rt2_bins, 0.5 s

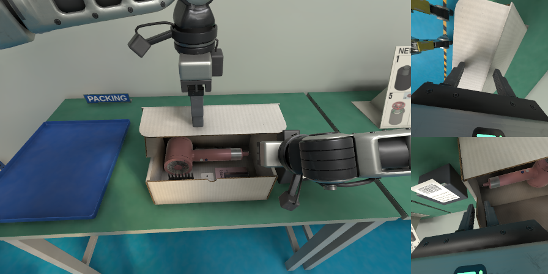R 424 -186 158, 70 -2 -72, 4 100 1, 24. L 442 -11 280, 2 -1 -100, 100 -2 2, 65. Base. Head -4 44. Camera 121 -6 510, 72 -5 -69, -7 -100 0

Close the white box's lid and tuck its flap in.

0 85 112 119 150 214 118 200 128 128 128 128 128 128 106 128 128 128 128 128
